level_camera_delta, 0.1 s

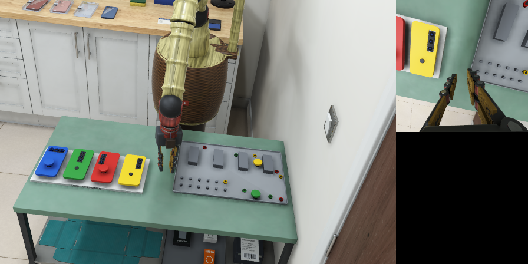R -16 1115 1189, -1 100 -1, 98 1 21, 27. Base. Camera 1220, 6 62 78, 100 -9 0

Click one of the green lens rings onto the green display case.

R560501495500500499500 B500500500
